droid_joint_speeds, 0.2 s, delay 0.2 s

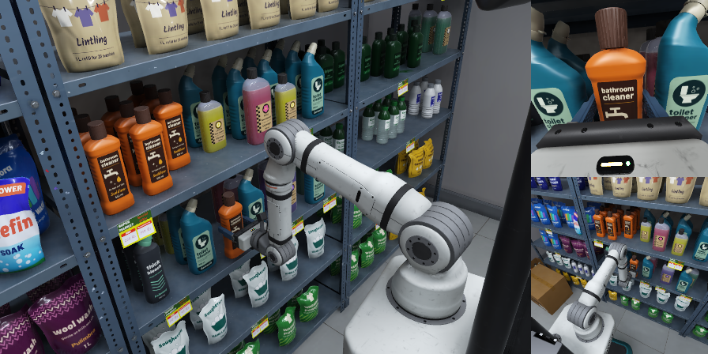R joints 8 70 109 0 -88 0, 711 -94 122, 99 -14 -1, -14 -99 0, 76. Torso joints 592. Base. Camera -80 721 921, 54 -69 -49, -81 -58 -6

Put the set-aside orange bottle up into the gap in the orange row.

[0.00, -0.01, 0.00, 0.00, 0.01, 0.00, 0.40, 0.000, 0.000, 0.000, 0.00]
